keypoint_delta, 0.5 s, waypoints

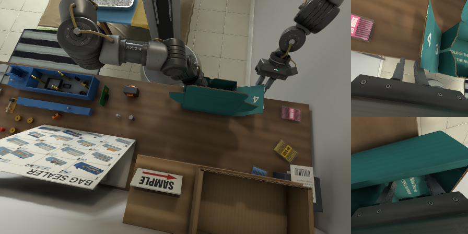R 99 658 277, 41 91 -8, 18 0 98, 70. L 341 636 286, -18 84 -51, -97 -8 21, 23. Base. Camera 1456, -3 97 26, 100 3 0

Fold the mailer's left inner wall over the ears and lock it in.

R501508500498500498497500508 L459424450443497555480524540 B500500499
